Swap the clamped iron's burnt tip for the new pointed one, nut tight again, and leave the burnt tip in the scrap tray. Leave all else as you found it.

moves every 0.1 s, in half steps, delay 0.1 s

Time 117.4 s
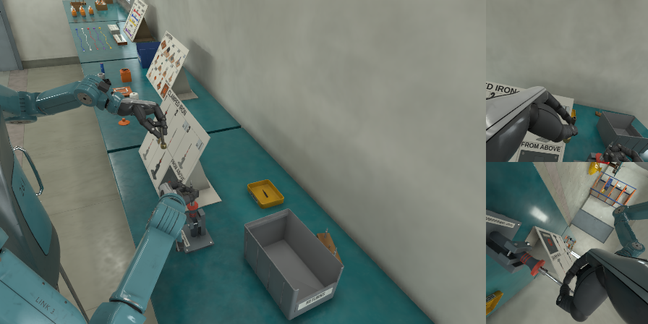C534 R472647441558525577419506559000t518536607i520552608m506545563e445640323 L447621470558557443430500429000t515463625i516443625m507456568e334619495

Rt500498500i500502500
Rt500497500i500503500
Rt500493501i499509500m500499504
Rt499490500i498513500m500498507
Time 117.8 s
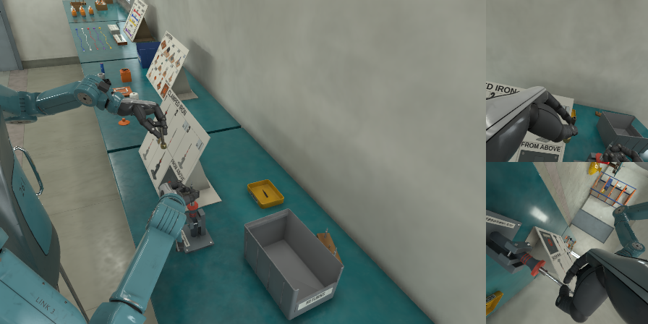C534 R472648441558525577419506559001t518534607i520555608m506545563e445640323 L447621470558557442430500429000t515463625i516443625m507456568e334619495

Rt498486499i497517500m500498507
Rt497484502i497518500m500499507
Rt496483509i497518508m500500505
Rt497490508
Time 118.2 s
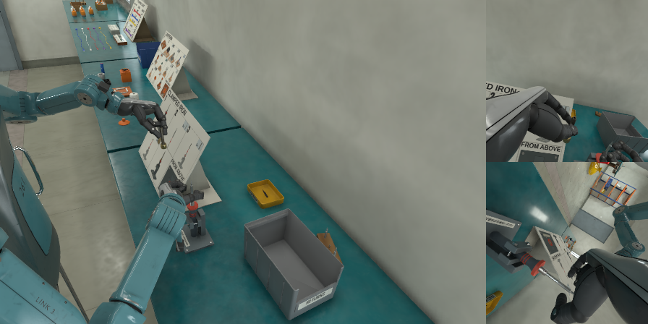C534 R472648442558525577419506559026t516518608i517574608m506543572e445640323 L447621470558557443430500429000t515463625i516443625m507456568e334619495

Rt498494505
Ri500502502
Rt500499500
Rt502500500
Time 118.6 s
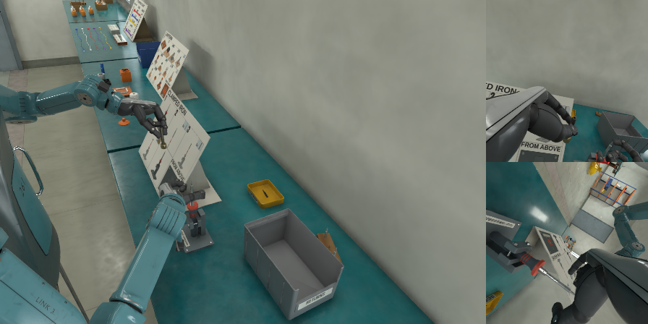C534 R472648442558525577419506559039t513509615i515584616m506543574e445640323 L447621470558557443430500429000t515463625i516443625m507456568e334619495

hold
Rt501500500
hold
R496500495
R490500487e497498484
R480500474e490500472
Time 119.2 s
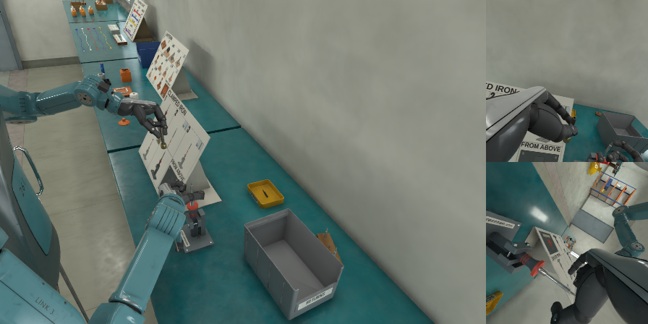C534 R471648441558525577419506559039t515510615i515584616m506543574e445640323 L447621470558557442430500429000t515463625i516443625m507456568e334619495

R471500462e482504462
R467498457e477504455
R466494456e474502454
R473492457499500509500e484494457
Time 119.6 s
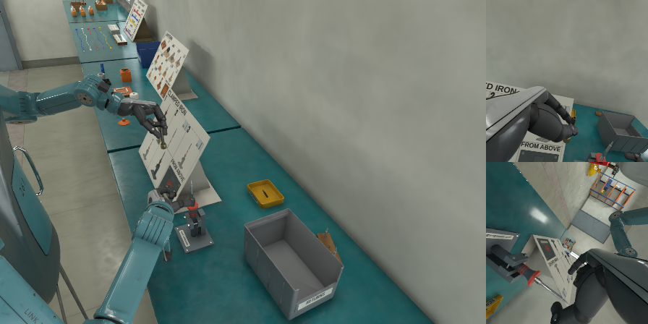C534 R465647433558525577419506559039t515510615i515584616m506543574e441640315 L447621470558557442430500429000t515463625i516443625m507456568e334619495

R485490463499498524500
R497490467499496539500
R504492468500494552500
R510494468498494562500
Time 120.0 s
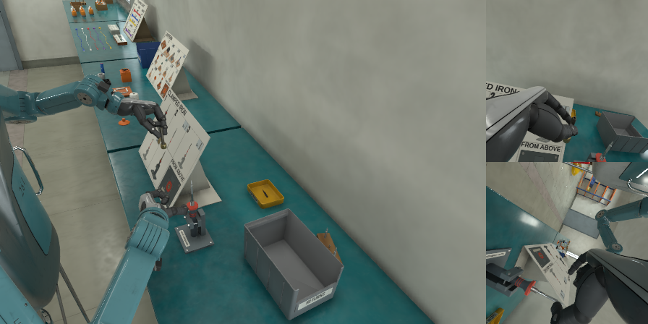C534 R462646425551537578419490558039t515509615i515584616m506543574e441638307 L447621470558557442430500429000t515463625i516443625m507456568e334619495

R515494468496496569500
R520492470498498577500
R524494475500500582500
R528498479500502587500 L507502491t502493498i501505499
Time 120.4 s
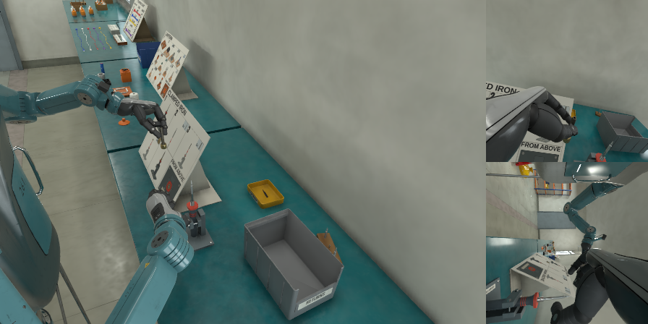C534 R464645418523558578434451556039t515509615i515584616m506543574e445633303 L447621470558557442430500429000t515463625i516443625m507456568e334619495

R530500483497504590500 L520504476500502500500
R534502488498506592500 L532506463500504500500
R536504492498508592500 L540508455
R533510497499510591500 L542508450500504500500
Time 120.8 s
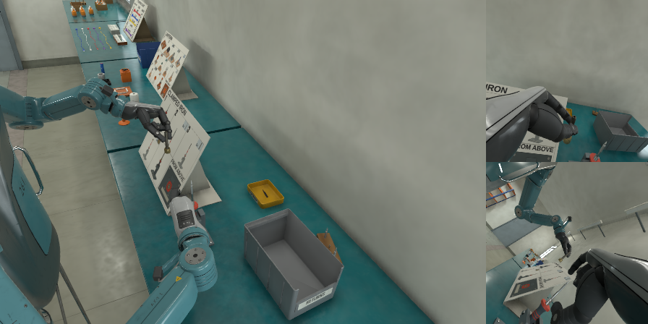C534 R470645415485562577480422559039t515509615i515584616m506543574e446634305 L452622464557557441429500430000t516462625i516442626m507456568e340622493

R534512503499514591500e489516524 L541508448500504500500
R532514508500516589500 L542508450500504500500
R529516512501518584500 L542508450500504500500
R524518516503518579500 L542508450500504500500
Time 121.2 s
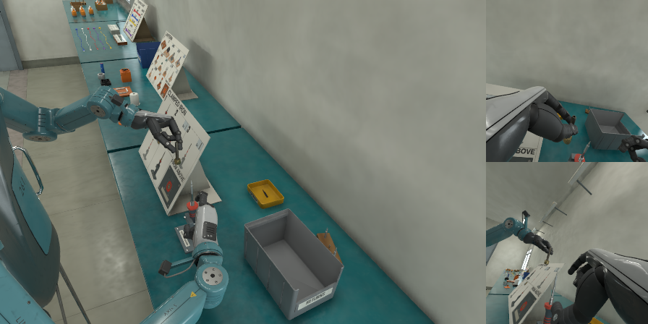C534 R476647416457542580538428558039t515509615i515584616m506543574e445637310 L461624453556557440427500432000t516462625i516442626m507456568e352629488

R521520519502520573500 L542508450500504500500
R516520523505520568500 L539508453
R513520525503520559500 L532506463500502500500t500494498
R508520529504518550500 L520504476
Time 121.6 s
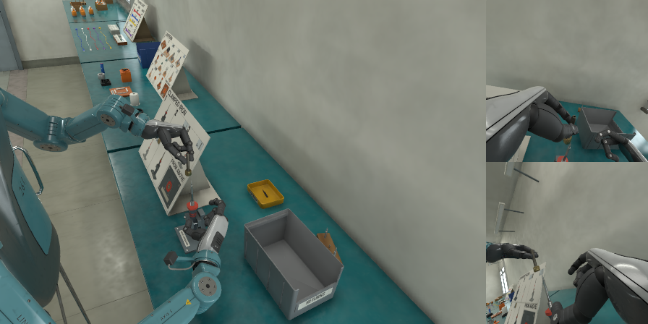C534 R480650420453514587576457548039t515509615i515584616m506543574e441640314 L469625443554557439425500434000t516462625i516442626m507456568e363632481

R504518531505516543500 L509502490
R498516536503510529500
R485514547501506513500
R479512552
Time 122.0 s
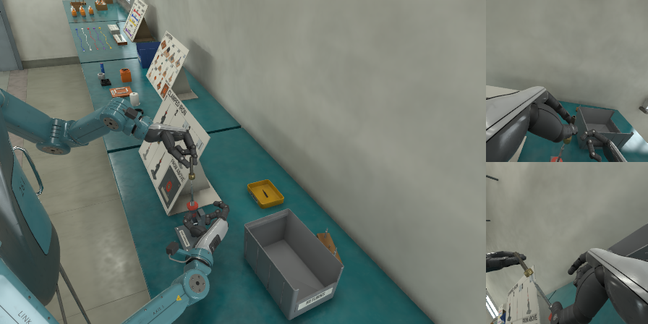C534 R480653428459500591589479540039t515509615i515584616m506543574e436643319 L471626441554558438425500434000t516462625i516442626m507456568e366633478

R476510551500500500500
R480508541
R486506530
R491506519
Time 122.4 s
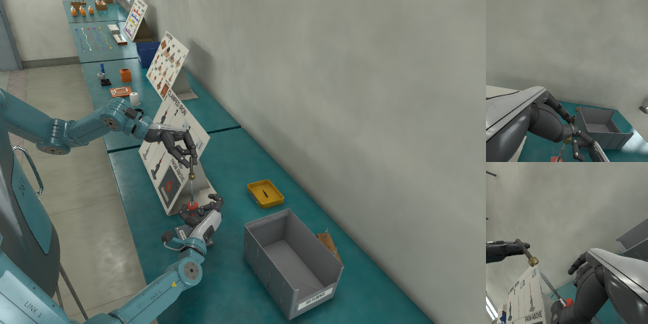C534 R476655437459500591589479540039t515509615i515584616m506543574e434645327 L471626441554558438425500434000t516462625i516442626m507456568e366633478

R496504510
R498502505
hold
hold
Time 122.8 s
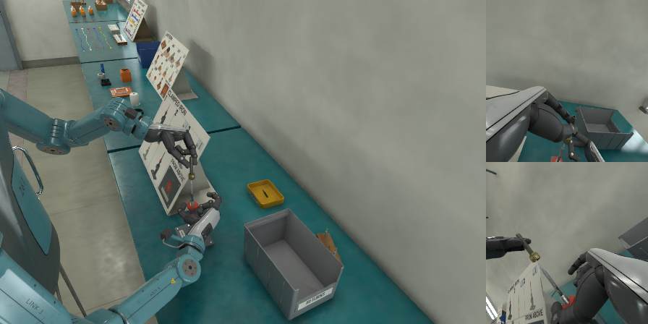C534 R475656439459500591589479540039t515509615i515584616m506543574e434645330 L471626441554558438425500434000t516462625i516442626m507456568e366633478

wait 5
Ri500501501
Rt501495504i500506505
Rt503488508i500514508
Rt500483508i500516507
Rt498485504i501513503
Rt501491501i501507500
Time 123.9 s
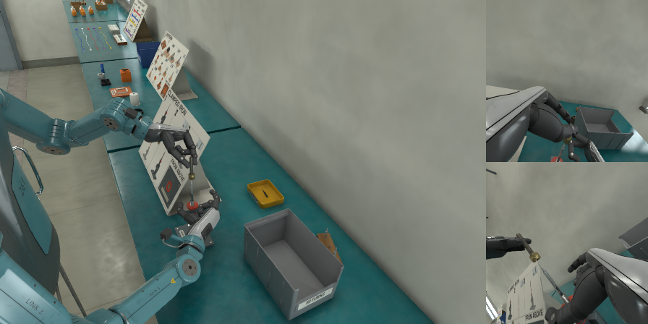C534 R475656439459500591589479540058t517498623i515599624m506543574e434645330 L471626441554558438425500434000t516462625i516442626m507456568e366633478

Rt499495499
Rt500497499
hold
hold
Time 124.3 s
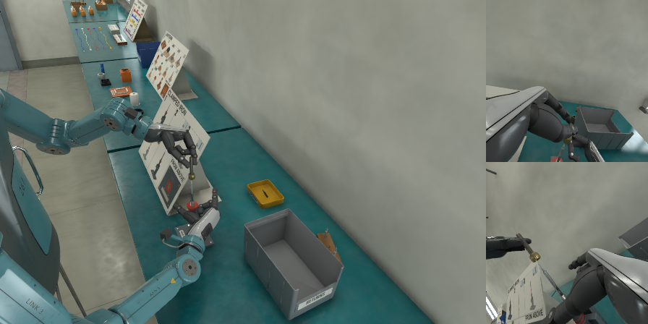C534 R475656439459500591589479540070t516489623i516605624m506543574e434645330 L471626441554558438425500434000t516462625i516442626m507456568e366633478

hold
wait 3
R502500499t500510502i500491502 L498508501504500498500
R503500501t500515502i500485502 L496518500507500497500
R503500501t500517501i500484501 L496528500t500495499i501507498e486504502
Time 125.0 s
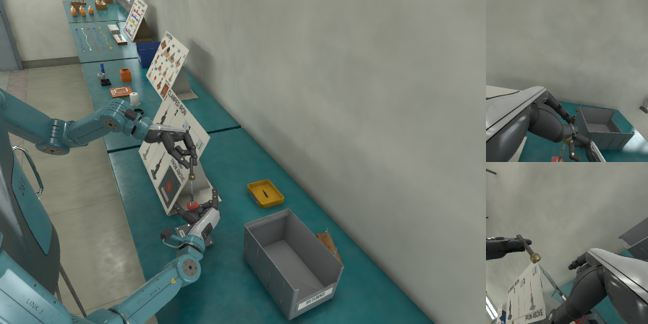C534 R475656439459500591589479540065t515492624i516601625m506543574e434645330 L471627441554558439425501434000t516462625i516442626m507456568e366633478

Rt500512500i500488500e495502504 L498532501
Rt499500500i499500500 L501532502
Rt500507500i500493500m500500499 L500526500
R502502499t500504500i500498500m500500501 L499516498
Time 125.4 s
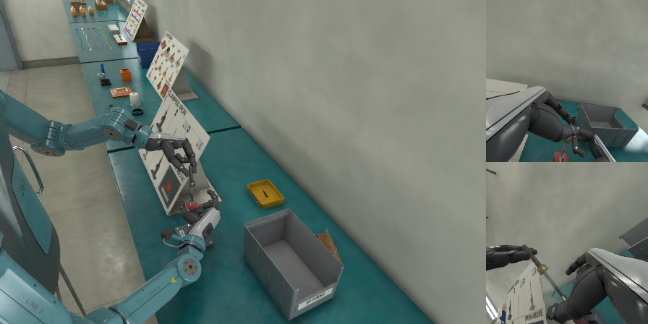C534 R475656440459500591589479540047t515504625i515589626m506543574e433645331 L471633441555559440425503434000t515463625i516443626m507456568e363634478

Rt500504500i500499500
Rt500507500i500495500m500500498
Rt500508500i500492500m500500497
hold
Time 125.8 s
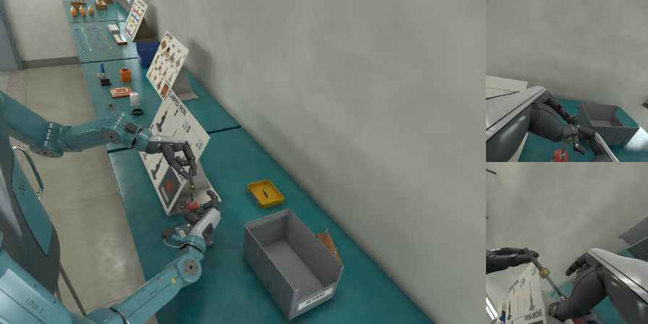C534 R475656440459500591589479540037t515511625i515584626m506543573e433645331 L470635441554559440425503434000t515463625i516443626m507456568e362635477

Rt500497500i500503500m500500502
hold
hold
hold
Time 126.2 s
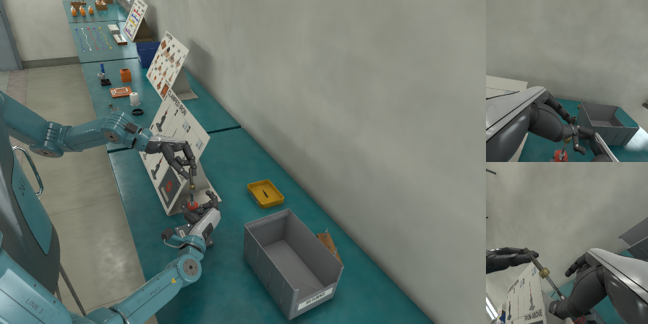C534 R475656440459500591589479540037t515511625i515583626m506543574e433645331 L470635441555559440425503434000t515463625i516443626m507456568e362635477

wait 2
L501500502497500503500
L503502501496500506500
L503504501498500505500
L500506500
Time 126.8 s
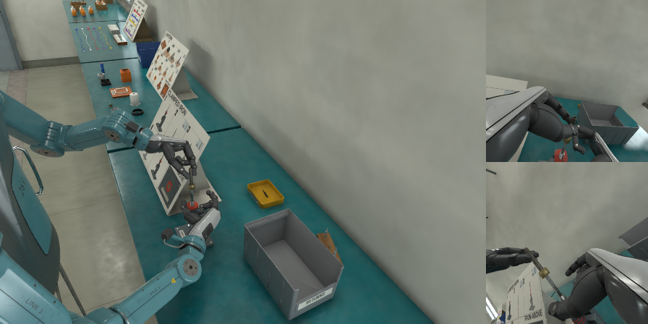C534 R475656440459500591589479540039t515510625i515584626m506543574e433645331 L471635441553559439425500434000t515463625i516443626m507456568e363635478

L500504500
L500506500
L500508500
L500510500
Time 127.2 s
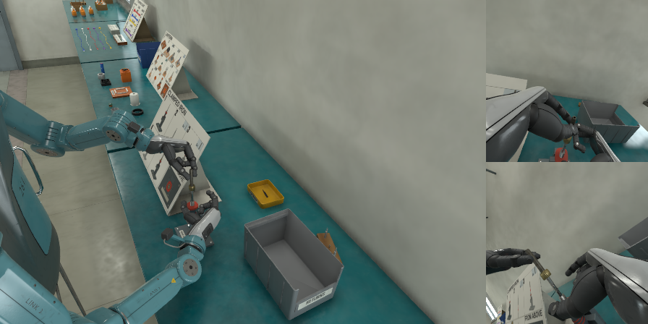C534 R475656440459500591589479540039t515510625i515584626m506543574e433645331 L471636441553559439425499434000t515463625i516443626m507456568e363635478

L500510500
L500512500
L500512500
L500512500
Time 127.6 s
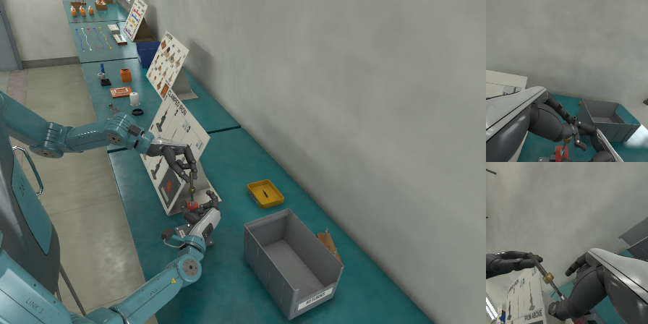C534 R475656440459500591589479540039t515510625i515584626m506543574e433645331 L471638441553559439425499434000t515463625i516443626m507456568e362635477

L500510500
L500510500
L500512500
L500512500
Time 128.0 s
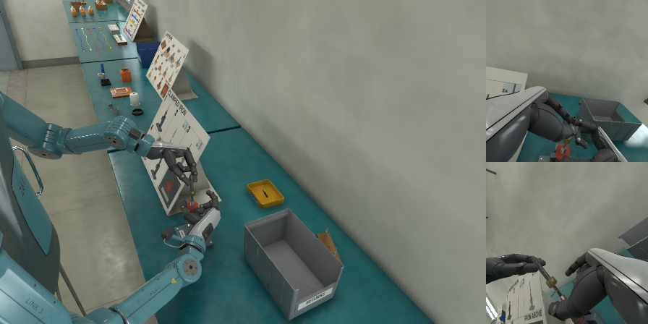C534 R475656440459500591589479540039t515510625i515584626m506543574e433645331 L471640441553559439425499434000t515463625i516443626m507456568e361636476

L498512501
L500512500
L500512500
L500510500
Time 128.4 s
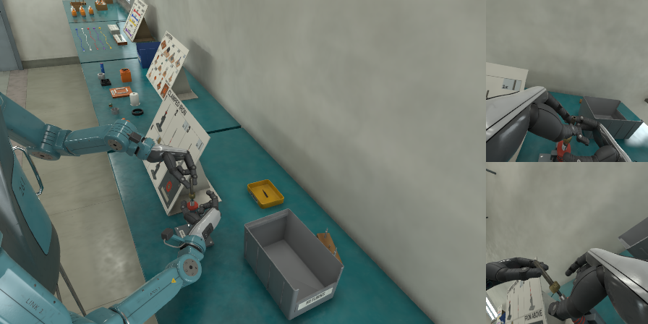C534 R475656440459500591589479540039t515510625i515584626m506543574e433645331 L471643441553559439425499434000t515463625i516443626m507456568e360637476

L500510500
L500512500
L500512500
L500512500
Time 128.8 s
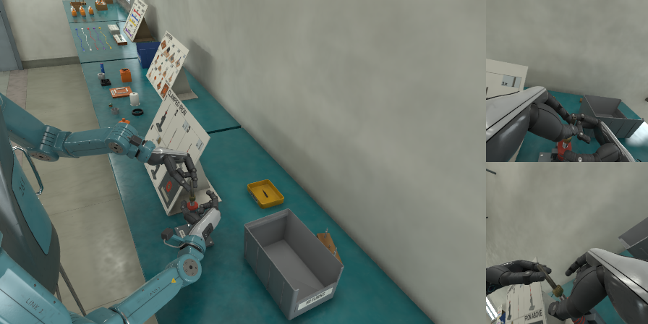C534 R475656440459500591589479540039t515510625i515584626m506543574e433645331 L471645441553559439425499434000t515463625i516443626m507456568e359637475

L500512500
L500510500
L500506500
hold
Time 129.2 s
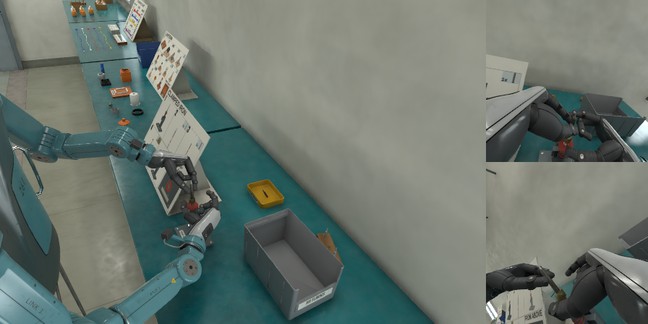C534 R475656440459500591589479540039t515510625i515584626m506543574e433645331 L471648441553559439425499434000t515463625i516443626m507456568e359638475

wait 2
Lt500497499i500503499
Lt500501500i500501500
Li500499500
Lt500502500i500498500
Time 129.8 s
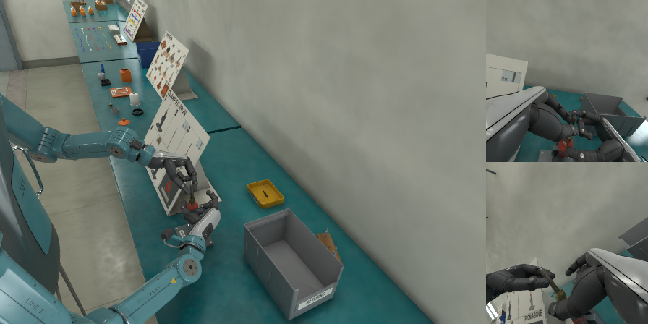C534 R475656440459500591589479540039t515510625i515584626m506543574e433645331 L471648441553559439425499434000t515464625i516443626m507456568e359638474

Lt500502500i500497500
Lt500503500i500497500
Lt500507500i499492500m500500502
Lt500508499m500501503
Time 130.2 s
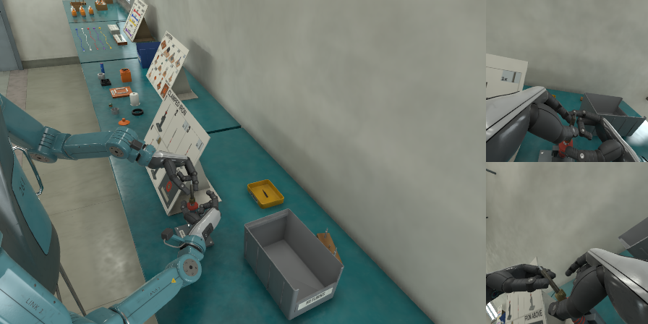C534 R475656440459500591589479540039t515510625i515584626m506543574e433645331 L471648441553559439425499434003t515466625i516440626m507456568e359638474

Lt500506499i499495499m500501504
Lt500503499m500501503
Lm500500502
Lm500500502
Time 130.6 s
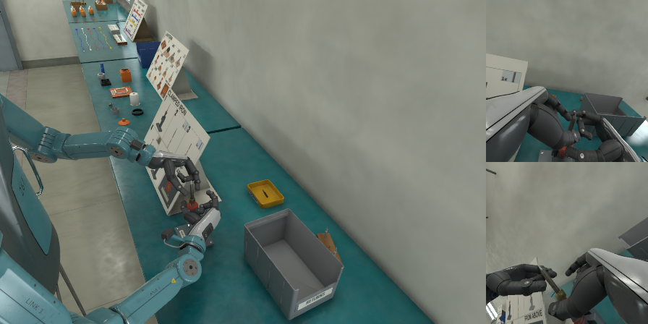C534 R475656440459500591589479540039t515510625i515584626m506543574e433645331 L471648441553559439425499434012t515473624i515434625m507458572e359638474

R510500504 Lm500499502
R530498514
R532498524
R513500531
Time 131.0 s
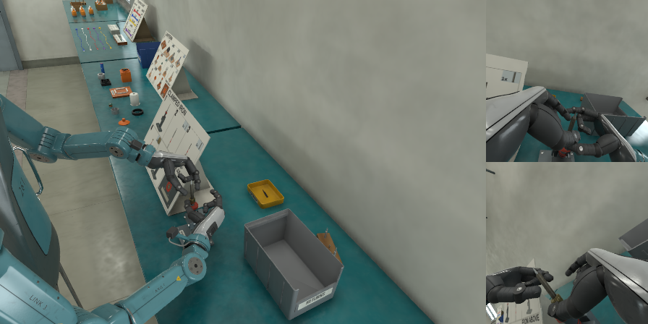C534 R479656441459500591589479540043t516505624i515584626m506543574e435645333 L471648441553559439425499434013t515473624i515434625m507457574e359638474

R498500538 L493500509
R492502538t498511500 L482500525
R488500538t498513500 L471498538
R485500537t497515500 L463492546497500499500
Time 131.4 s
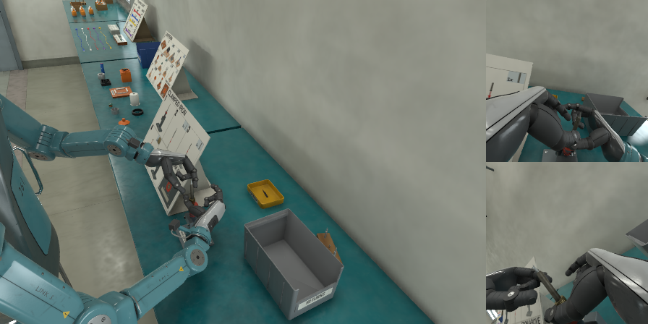C534 R478656448459500591589479540047t517501624i515584626m506543574e436644339 L468648444553559439425500434013t515473624i515434625m507457574e356637476

R481500527t497515500 L465490545
R478500509t498514501 L471488540499502498500e463474537
R487500475t498512500 L480492526499502498500e475480528
R507500430 L492496512e488490514
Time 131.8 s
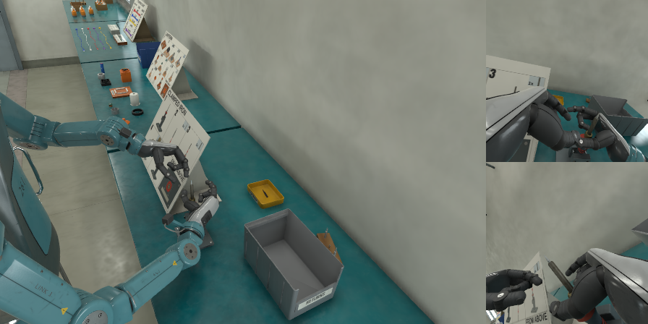C534 R473656451460500592590479539034t514514624i515584626m506543574e433645341 L461645453553558438424500435013t515473624i515434625m507457574e348633483

R526500428t500498500
R540500470t501493501
R536500513t502493501
R518500532t501498500
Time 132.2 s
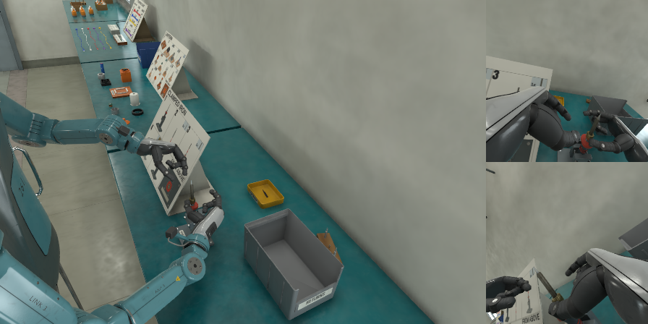C534 R478656441459500591589479540042t516506625i515584626m506543574e435645332 L460645453553558438424500435013t515473624i515434625m507457574e346632485

R500500537t499505500
R490500539t498510500 L500500500
R487498540t497512500
R486500539t498513500
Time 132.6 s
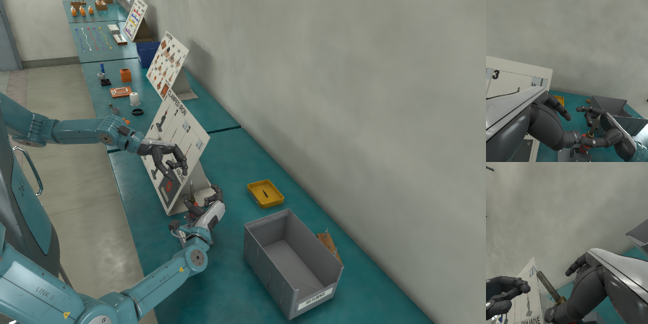C534 R478656448459500591589479540047t517501624i515584626m506543574e437644339 L460645453553558438424500435013t515473624i515434625m507457574e346632485

R481498527t498514500
R478498509t498514500
R485500476e482510473
R506500432e492508438
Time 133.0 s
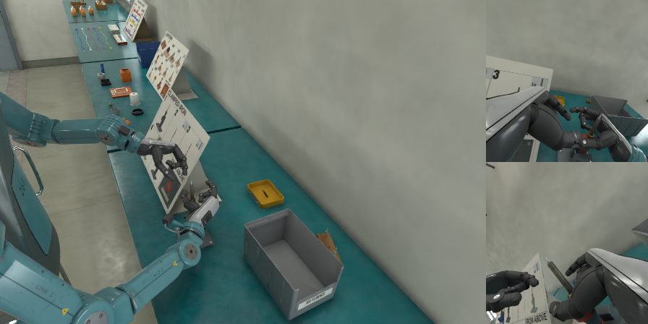C534 R473656451460500591589479540035t515514624i515584626m506543574e434645341 L460645454553558438424500435013t515473624i515434625m507457574e346632485

R527500430t500497501
R540500472t501494501
R536500513t501494501
R516500532t500499500
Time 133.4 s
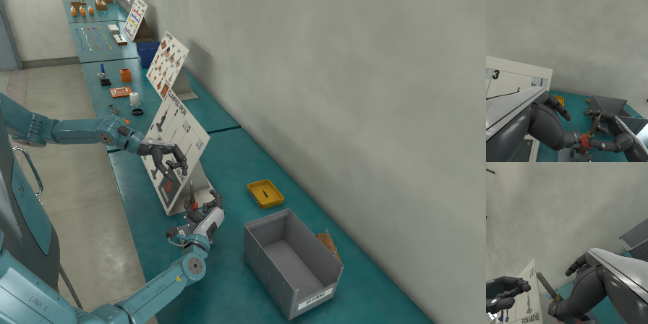C534 R479656441459500591589479540043t516506625i515584626m506543574e435645333 L460645453553558438424500435013t515473624i515434625m507457574e346632485

R498500538
R490500539t498511500
R488500538t497513500
R485500537t497513500
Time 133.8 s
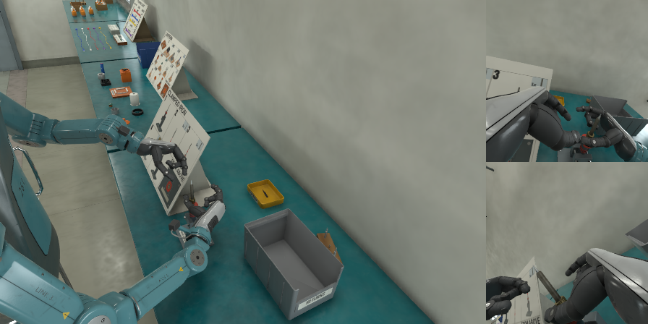C534 R478656448459500591589479540047t517501624i515584626m506543574e436644339 L460645453553558438424500435013t515473624i515434625m507457574e346632485

R482498529t497514500
R477498512t498514501
R485500476
R506500432t499507500
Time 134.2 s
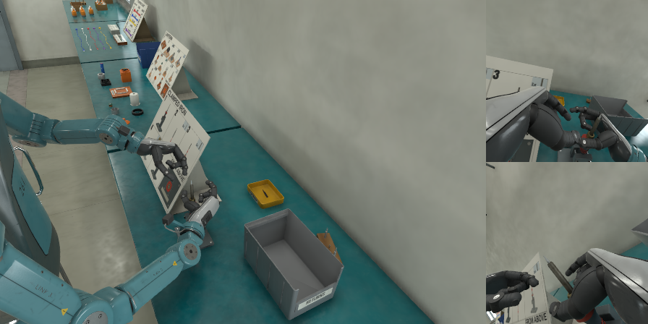C534 R473656451460500592590479539035t514514624i515584626m506543574e434645341 L460645454553558438424500435013t515473624i515434625m507457574e346632485

R517500426t500497500
R511500459t501493500
Rt502493500
Rt501495500
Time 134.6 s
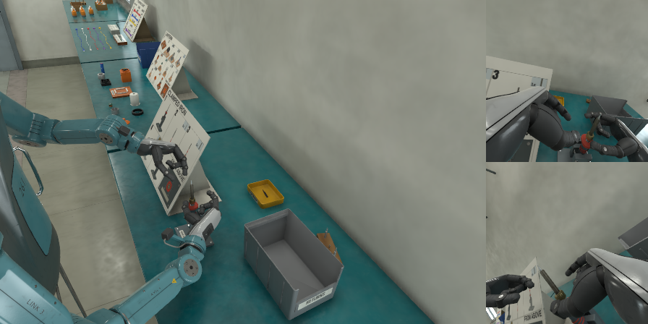C534 R476656440460500591589479540036t514513624i515584626m506543574e434645330 L460645453553558438424500435013t515473624i515434625m507457574e346632485

R498500501
Rt500499500
hold
hold
R521498509
